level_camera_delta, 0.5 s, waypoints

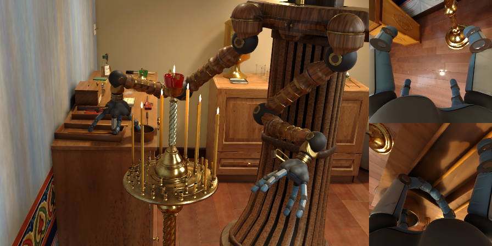R -310 833 2100, -3 100 0, 8 0 100, 2, tips 0 -11 162, 132 0 168, 0 11 163, -131 0 169. L 380 858 1522, -56 71 -43, -62 -2 78, 195, tips 0 110 179, 110 0 179, 0 -110 179, -110 0 179. Camera 852, 1 34 94, 100 -4 0

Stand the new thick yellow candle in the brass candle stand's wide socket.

R500500499500500499511t500494500i500500500m500506500r498500500 L500500500i500500500r500500500
